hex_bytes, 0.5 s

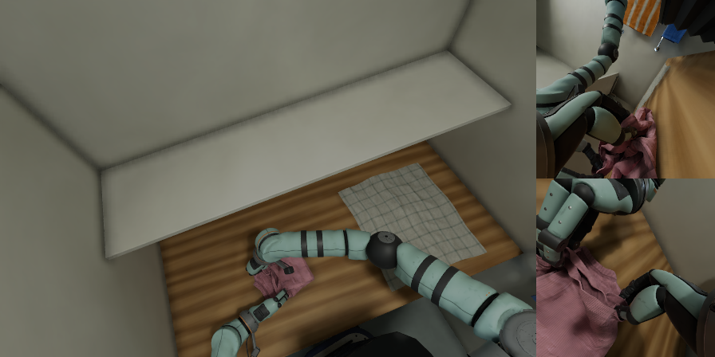R -124 954 241, 17 96 24, -88 26 -40, 5, tips 12 31 103, 18 47 105, 4 50 105. L -61 956 149, 42 73 54, -67 65 -36, 6, tips 13 -31 104, 18 -48 106, 4 -50 105. Base. Camera 1003, -9 85 52, 99 11 0

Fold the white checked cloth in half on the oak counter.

8008287EF7EC80781DB0F7FD7EA8037F98217F58018067FC7FB7FC7DC800800800B238008128017F27EB7F07FF7E77FE800800800
